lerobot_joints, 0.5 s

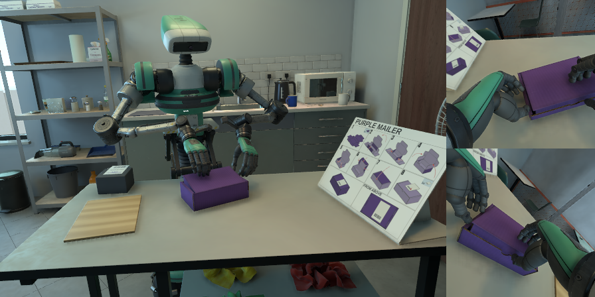R joints 44 37 -69 119 5 -72 65, 468 -28 91, 24 4 -97, 95 19 24, 38, tips 16 22 124, 21 75 125, 4 76 125, -13 75 121, -27 77 109. L joints 28 49 -48 121 22 -63 84, 467 109 77, 8 -43 -90, -96 -27 4, 35, tips 16 -23 124, 22 -73 125, 4 -74 125, -12 -74 121, -27 -76 109. Torso joints 283. Base. Camera 1509 -209 456, -94 24 -25, 26 97 -5
{"right_j1.pos": 44.0, "right_j2.pos": 37.0, "right_j3.pos": -68.7, "right_j4.pos": 118.6, "right_j5.pos": 4.7, "right_j6.pos": -71.9, "right_j7.pos": 64.6, "right_grip.pos": 40, "right_thumb_x.pos": 16.2, "right_thumb_y.pos": 22.5, "right_thumb_z.pos": 123.5, "right_index_x.pos": 21.3, "right_index_y.pos": 75.3, "right_index_z.pos": 125.3, "right_middle_x.pos": 4.1, "right_middle_y.pos": 75.6, "right_middle_z.pos": 125.3, "right_ring_x.pos": -12.7, "right_ring_y.pos": 75.1, "right_ring_z.pos": 121.5, "right_little_x.pos": -27.1, "right_little_y.pos": 76.8, "right_little_z.pos": 109.3, "left_j1.pos": 28.4, "left_j2.pos": 49.3, "left_j3.pos": -48.2, "left_j4.pos": 120.6, "left_j5.pos": 22.2, "left_j6.pos": -63.0, "left_j7.pos": 84.4, "left_grip.pos": 37, "left_thumb_x.pos": 16.0, "left_thumb_y.pos": -23.3, "left_thumb_z.pos": 123.7, "left_index_x.pos": 21.7, "left_index_y.pos": -73.1, "left_index_z.pos": 124.7, "left_middle_x.pos": 3.9, "left_middle_y.pos": -73.7, "left_middle_z.pos": 125.1, "left_ring_x.pos": -12.2, "left_ring_y.pos": -74.3, "left_ring_z.pos": 121.2, "left_little_x.pos": -27.0, "left_little_y.pos": -76.4, "left_little_z.pos": 109.0, "t1.pos": 282.8, "forward.pos": 0.0, "left.pos": 0.0, "turn_left.pos": 0.0}

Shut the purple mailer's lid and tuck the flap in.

{"right_j1.pos": 46.3, "right_j2.pos": 34.4, "right_j3.pos": -66.8, "right_j4.pos": 114.4, "right_j5.pos": 18.3, "right_j6.pos": -77.2, "right_j7.pos": 59.2, "right_grip.pos": 53, "right_thumb_x.pos": 15.0, "right_thumb_y.pos": 14.4, "right_thumb_z.pos": 124.8, "right_index_x.pos": 21.3, "right_index_y.pos": 78.4, "right_index_z.pos": 125.8, "right_middle_x.pos": 4.1, "right_middle_y.pos": 82.1, "right_middle_z.pos": 125.6, "right_ring_x.pos": -12.7, "right_ring_y.pos": 80.0, "right_ring_z.pos": 121.5, "right_little_x.pos": -27.1, "right_little_y.pos": 81.8, "right_little_z.pos": 109.3, "left_j1.pos": 24.7, "left_j2.pos": 63.0, "left_j3.pos": -41.0, "left_j4.pos": 130.9, "left_j5.pos": 31.0, "left_j6.pos": -62.1, "left_j7.pos": 85.6, "left_grip.pos": 49, "left_thumb_x.pos": 14.8, "left_thumb_y.pos": -15.6, "left_thumb_z.pos": 124.2, "left_index_x.pos": 20.7, "left_index_y.pos": -77.5, "left_index_z.pos": 125.6, "left_middle_x.pos": 3.9, "left_middle_y.pos": -77.1, "left_middle_z.pos": 125.1, "left_ring_x.pos": -12.2, "left_ring_y.pos": -77.8, "left_ring_z.pos": 121.2, "left_little_x.pos": -27.0, "left_little_y.pos": -79.6, "left_little_z.pos": 109.0, "t1.pos": 283.7, "forward.pos": -0.1, "left.pos": -0.1, "turn_left.pos": 0.0}
